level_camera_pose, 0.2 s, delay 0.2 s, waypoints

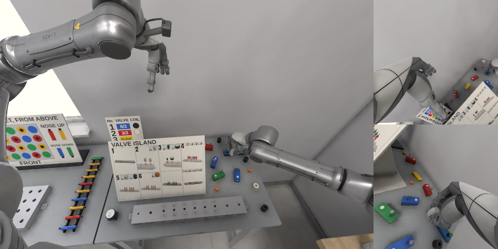R 240 650 487, 1 100 1, -53 -1 85, 17, tips 16 33 134, 26 66 135, 6 66 135, -11 45 63. L -87 229 455, 0 100 0, -18 0 -98, 104, tips 9 10 133, 25 -112 135, 6 -113 135, -11 -113 131. Base. Head 11 43. Camera 768, 0 69 73, 100 0 0
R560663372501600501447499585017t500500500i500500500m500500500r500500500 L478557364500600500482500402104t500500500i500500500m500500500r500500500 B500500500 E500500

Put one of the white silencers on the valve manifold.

R560659335500600500402500520002t501520494i498490497m500489496r499502497
